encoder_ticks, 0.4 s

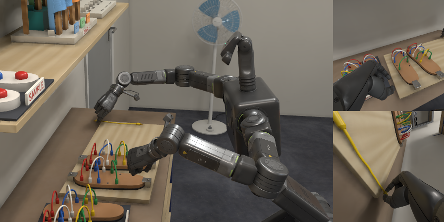R joints 92 57 -84 70 118 -49 -93, 661 -349 35, 57 -9 -82, 15 99 -1, 1, tips 16 35 124, 16 57 126, 6 44 65, -10 42 58, -22 41 52. L joints 80 86 -55 106 109 -63 19, 463 349 151, -7 -47 -88, -99 15 0, 10, tips 15 -29 124, 16 -64 125, 6 -44 74, -10 -40 66, -21 -39 59. Torso joints 192. Base. Camera 469 1746 911, -6 -93 -37, -100 5 3
3093,2696,1088,2849,3385,1496,994,1,16,35,124,16,57,126,6,44,65,-10,42,58,-22,41,52,2959,3026,1420,3255,3292,1326,2269,10,15,-29,124,16,-64,125,6,-44,74,-10,-40,66,-21,-39,59,192,0,0,2048

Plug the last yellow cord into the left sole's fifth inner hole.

3088,2628,1085,2726,3422,1474,927,0,16,41,123,17,52,125,6,44,66,-10,42,58,-21,41,53,2959,3028,1420,3255,3293,1327,2269,10,14,-29,124,15,-65,125,6,-43,74,-10,-41,66,-21,-39,59,192,0,0,2048
